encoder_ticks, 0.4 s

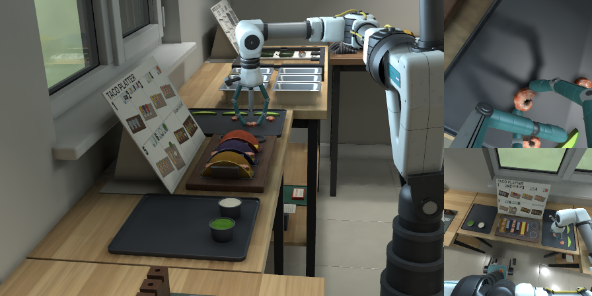R joints 98 93 -91 104 -98 93 -81, 407 -534 15, 1 -14 -99, 4 -99 14, 56, tips 0 53 154, 21 12 200, -23 12 200. Torso joints 278. Camera 385 1229 614, 6 -93 -36, -100 -5 -4
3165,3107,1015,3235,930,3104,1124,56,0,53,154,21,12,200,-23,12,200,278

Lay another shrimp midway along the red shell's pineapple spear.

3189,3095,1058,3242,947,3171,1137,41,0,53,154,15,11,199,-18,11,199,278
